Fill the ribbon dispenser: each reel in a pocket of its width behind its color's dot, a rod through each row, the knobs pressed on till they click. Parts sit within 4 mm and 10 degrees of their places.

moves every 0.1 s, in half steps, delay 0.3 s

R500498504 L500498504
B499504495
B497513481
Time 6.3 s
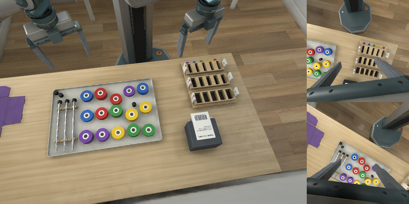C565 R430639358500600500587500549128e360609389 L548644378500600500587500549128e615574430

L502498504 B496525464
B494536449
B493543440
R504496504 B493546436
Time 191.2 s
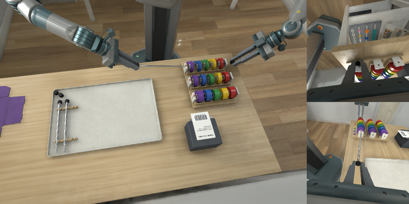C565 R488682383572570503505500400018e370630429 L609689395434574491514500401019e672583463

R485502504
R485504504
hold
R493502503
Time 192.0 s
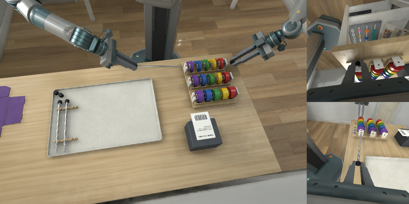C565 R486682383572570503505500400018e369630431 L609689395434574491514500401019e672583463

R502498502
R504498503
R508498503
R512500504
R514500504
R514500504
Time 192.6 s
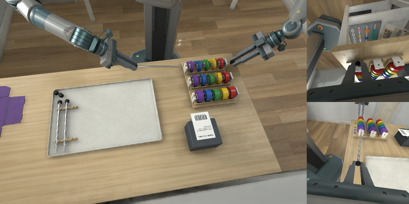C565 R486683383571570503505500400018e369630431 L609689395434574491514500401019e672583463

R514500502
R514500502
R514500502
R514500502
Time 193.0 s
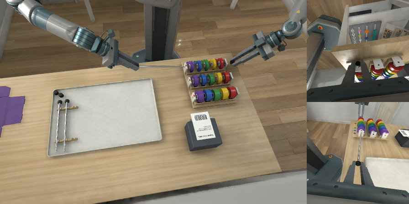C565 R489683383571570503505500400018e370631429 L609689395434574491514500401019e672583463

R514500500
R516502501
R516502503
R516500503
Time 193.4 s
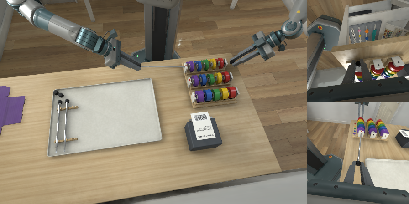C565 R491683383571570503505500400018e371631428 L609689395434574491514500401019e672583463

R514498502
R514498502
R514498504
R515498507
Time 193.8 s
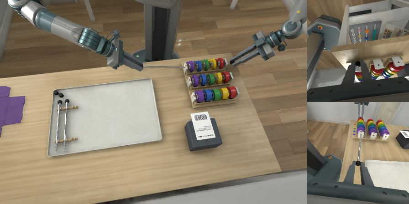C565 R494684383571570503505500400018e373631426 L609689395434574491514500401019e672583463

hold
hold
R501498504500500498500
hold
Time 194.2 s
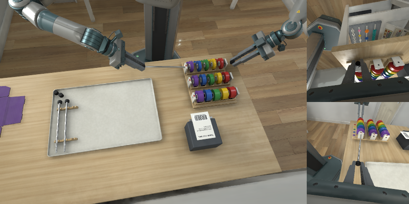C565 R496684384571570503504500400018e374631424 L609689395434574491514500401019e672583463

hold
R504500499500498498500
R513502496501496496500
R526508492501492492500
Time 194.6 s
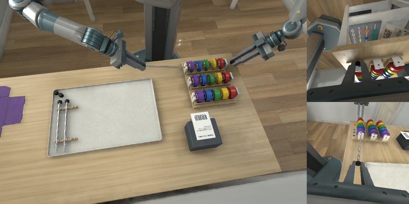C565 R496684384572570503504500400018e374632424 L609689395434574491514500401019e672583463

R538514488500490488500
R553518486500488486500
R562518490500488486500e548538465
R574512496e553526458
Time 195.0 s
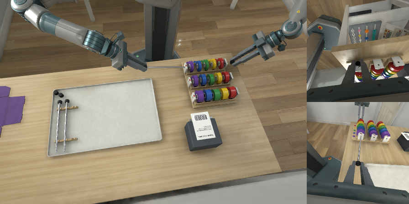C565 R499685382573568506508501400018e377635422 L609689395434574491514500401019e672583463

R581506503499494494500
R588502508
R589500512
R589498514
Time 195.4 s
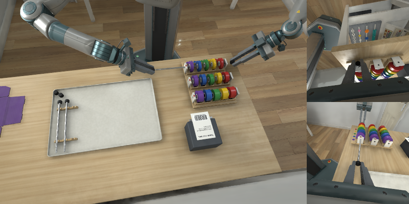C565 R510688381577563511513501401018e385640416 L609689395434574491514500401019e672583463

R585498514
R569496511
R549496508
R527496506
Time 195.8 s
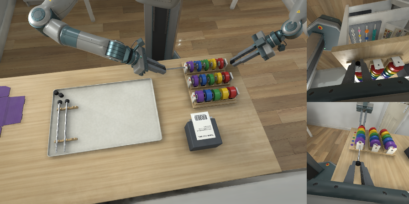C565 R525688383577563511514500401018e395640409 L609689395434574491514500401019e672583463

hold
hold
hold
hold
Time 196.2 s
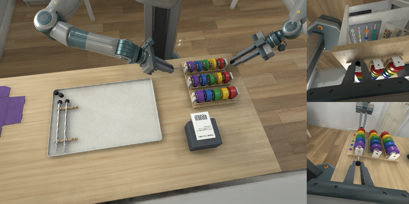C565 R531688384577563511514500401018e399640406 L609689395434574491514500401019e672583463

R502500502
R503500505
R507500505
R511500506
R514498504
R514498504
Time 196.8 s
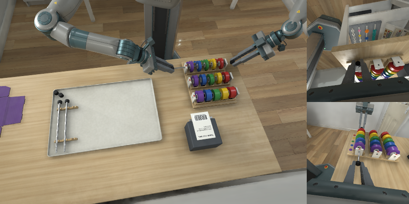C565 R532688384577563511514500401018e400641406 L609689395434574491514500401019e672583463

R514498504
R514498504
R514498504
R515496505
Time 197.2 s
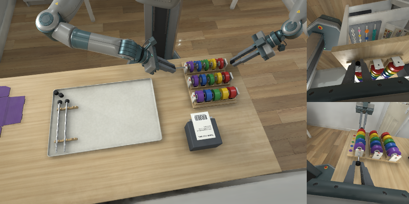C565 R534688384577563511514500401018e402641405 L609689395434574491514500401019e672583463

R515496505
R515496505
R514498502
R514498502
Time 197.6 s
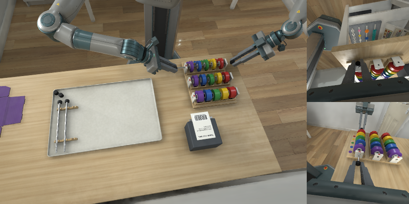C565 R536688385577563511514500401018e404641404 L609689395434574491514500401019e672583463

R514498504
R515498505
R515498505
R515498505e516494490
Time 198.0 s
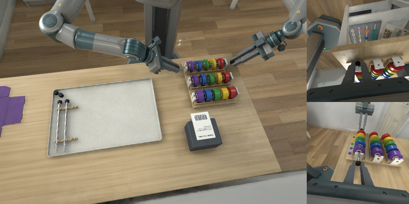C565 R539688385577563511514500401018e406641403 L609689395434574491514500401019e672583463

R514498504
R514498504
R514498504
R514498504
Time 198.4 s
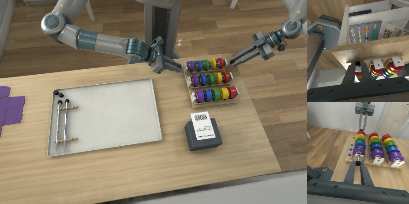C565 R541688385577563511514500401018e408640401 L609689395434574491514500401019e672583463

R514498504
R515498505
R514498504
R510498504
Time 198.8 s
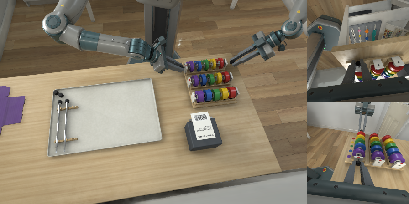C565 R543688385577563511514500401018e410640400 L609689395434574491514500401019e672583463

hold
R500498502
hold
hold
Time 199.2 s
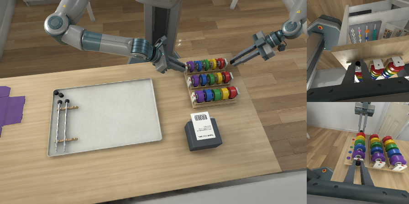C565 R545688386577563511514500401018e411640400 L609689395434574491514500401019e672583463

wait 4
R499498504 L494498501
L490498500500502500500
L486496500
L484496499
L484496499
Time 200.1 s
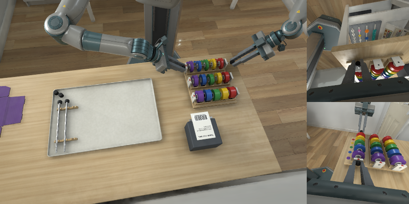C565 R545688386577563511514500401018e411640400 L608689394434574491514500401019e672583462

L484498501
L484498501
L484498501
L484498499
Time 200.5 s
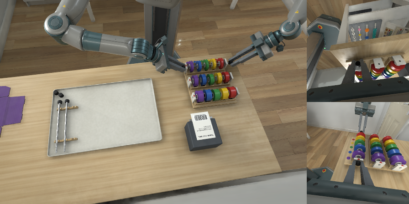C565 R545688386577563511514500401018e411640400 L606689394434574492513500401019e672583461

L484498499
L486498500
L488498500
hold
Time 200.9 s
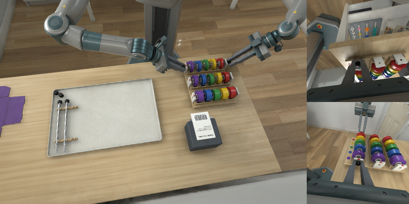C565 R545688386577563511514500401018e411640400 L604689394434574492513500401019e672583460

L491496503
hold
hold
L496498501
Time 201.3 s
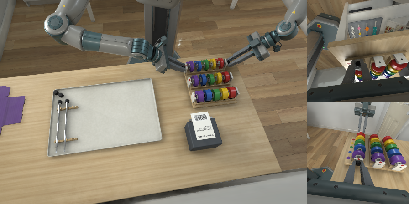C565 R545688386577563511514500401018e411640400 L603689394434575491513500401019e672583459

R502498502
R502498502500502500514 L496498501500500500514
L496498501500500500513
hold
R499498504500500500500
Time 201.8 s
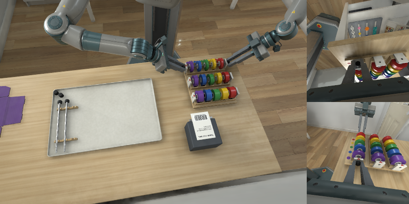C565 R545688386577563511514500401018e411640400 L602689394434575492513500401024e672583459

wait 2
R496492501 L501492504
R492484501 L505484505
R482464499 L514464504
R474444500500500500490 L518444503498502500496
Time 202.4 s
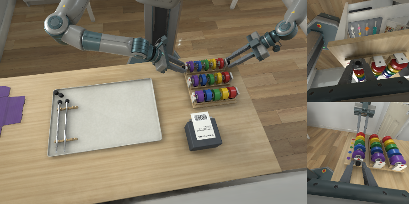C565 R545688386577563510513500401032e411640400 L602689394434575492513500401032e672583459

R458424497500504500500 L511426498496504501500e492478537
R440418494500510500500 L490416488492510501500e494484527
R411428490500520500500 L454422470486520502500e501502494
R385446485500530500500 L421436453480530501500e507522455
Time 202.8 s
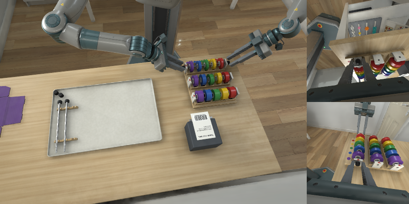C565 R543684385577563510513500401022e409637400 L604685394434575492513500401028e671580462

R359464481500538500500 L388454439473538502500e513544417
R345476479500542500500 L369468432469542503500e514566391
R337480478500544500500 L357476432465546504500
R335482479500544500500 L350482437461548504500
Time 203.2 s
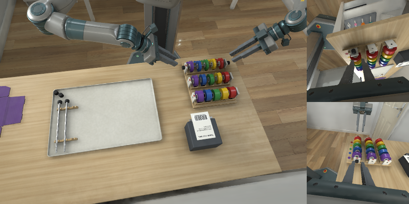C565 R529672383578563501501500400022e392628408 L597672388433574493501492400028e671581460

R333482479502546500500e384476627 L347486441457548503500
R331482481502546500500 L345490443457548505500
R331482481500546500500 L343492444457548505500
R331482479500546500500 L343492444457548505500
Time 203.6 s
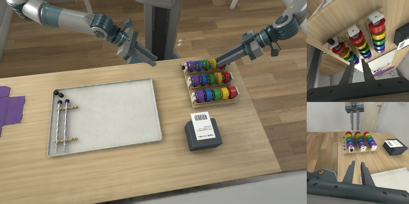C565 R503669379576563482477500403022e371624426 L575669378431572497476474406028e672594439

R329484478500546500500e432480635 L343492444455548505500
R329484478500546502500e440478632 L345492445455548505500
R327486480500546502500e451478630 L345492444455548505500e395614347
R327488480500546502500e460482623 L345492444455548503500
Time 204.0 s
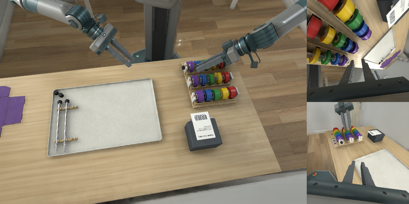C565 R477666375569563464453501411022e357621448 L551668368429570500454453425028e666616415

R325492480500546500500e466482620 L345492446455550503500
R325492480500546500500 L345492446455550503500
R325494482500548500500 L346494451455548503500
R327494482502548502500 L347494455455548503500
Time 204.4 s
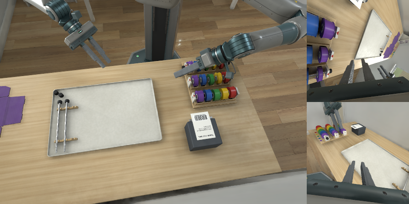C565 R449664371557564448433500426022e349618468 L527667359428569503438437453028e648633391

R326494484502548502500 L349496468455546505500
R326492484500546502500 L352498478453546505500
R328492484500546502500 L354500489450544506500
R332490485500546502500e498490548 L355500495451544504500
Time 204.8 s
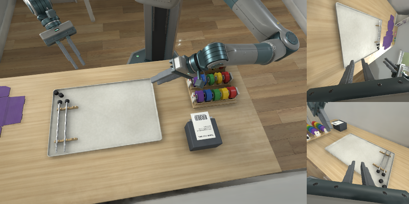C565 R422664367543564436416501445022e347616484 L502666351428569506431429487028e625641373

R342490487500544502500e500490535 L357500497450544506500
R358490487500538500500e500492524 L356502499450544506500
R388492492500530500500e499492518 L358502499450544506500
R422492495500522502500e501496508 L358502499450546506500e365494468
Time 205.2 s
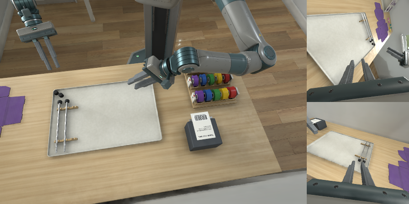C565 R395663364525564428405500468022e346615493 L479666348428569506434429524028e603644363

R456492497 L358500499448546506500
L358502499448544506500
R494498501 L358502499450544506500
R500498502500502500500 L358502499450544506500
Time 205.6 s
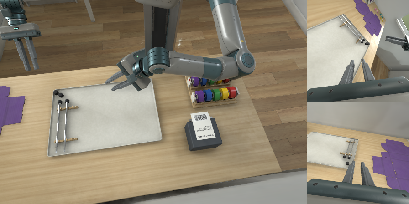C565 R378662363514564425402501482022e346614496 L458667347428569506444436553028e587645359

L358504499450544506500
L360510502450544506500
L363524506450542506500
L368536513450540506500
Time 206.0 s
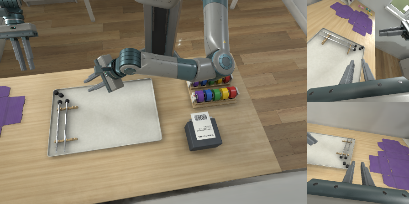C565 R375662363511564424401500485022e346614496 L432668347427568506465456583028e560642356

L375554518452538506500
L387564522456534507500
L410572518465528506500
L437572514475520504500
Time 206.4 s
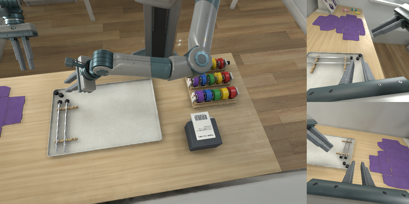C565 R375662363511564424401500485022e346614496 L413671348427568506485476596028e545640358

L466560509
L485544504491504503500
L498526502
hold
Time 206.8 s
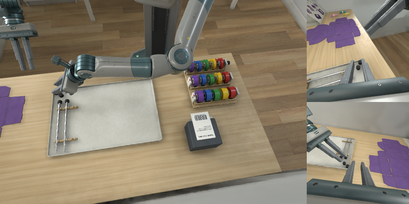C565 R375662363511564424401500485022e346614496 L395683351426567504504498600028e528644365

L502504502500500500500
hold
hold
hold
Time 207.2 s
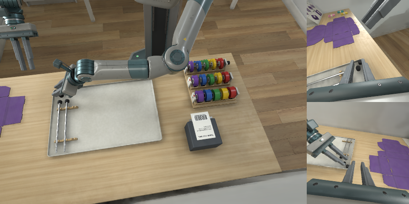C565 R375662363511564424401500485022e346614496 L394687351426567503505500600028e528646366

L504496501
hold
R504496501 L506496501
R506496501 L508496501
hold
L506496499
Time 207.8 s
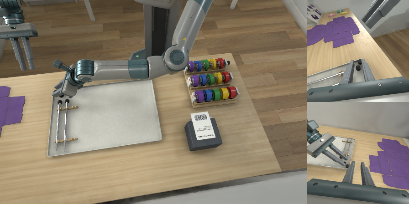C565 R375662363511564424401500485022e346614496 L394687351426567504505500600028e528646366

hold
hold
hold
R504498501
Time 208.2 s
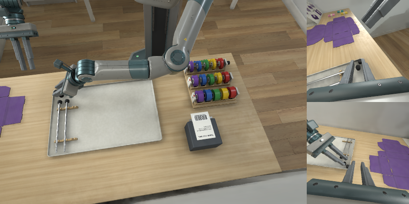C565 R376661363511564424401500485022e346614496 L395687351426567504505500600028e528646365

hold
L504504501
L504512499
L506524499
L506532499
L504532501
L504526501
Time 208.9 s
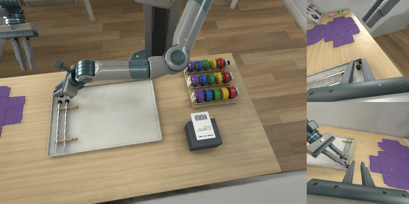C565 R376661362511564424401500485022e346614496 L395688350426567504505500600028e529647366

hold
hold
hold
L502500500500498500472
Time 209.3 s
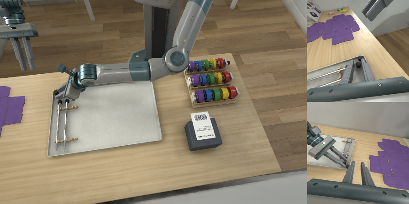C565 R376662362511564424401500485022e346614496 L395693350426567504505500600028e529649366

hold
hold
hold
hold
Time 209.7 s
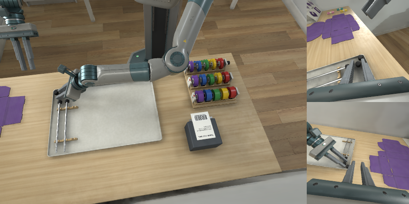C565 R376661362511564424401500485022e346614496 L395694350426567503505500600019e529650367

hold
L504488503
L504476503
L506452503
L512432504504498501500
R504496501 L528420504514492502500
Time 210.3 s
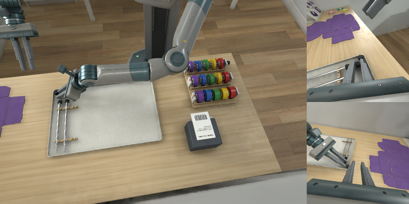C565 R376662362511564424401500485022e346614496 L395693350426567503504500600018e529650366

R506498499 L545418507528486504500
R520506489 L567424511539480506500
R536516477 L583428513550474506500
R563528460 L597438516558470507500
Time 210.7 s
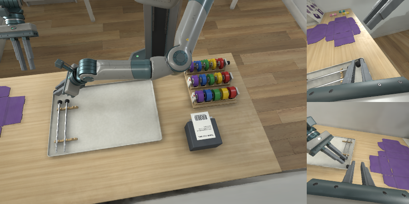C565 R376661362511564424401500485022e346614496 L398684350425567504502496600018e531646364

R588540443 L603444517562468508500
R607550430 L611456516562466508500
R615560425e518544379 L615466517562466506500
R609568428e526550379 L621476518562464506500
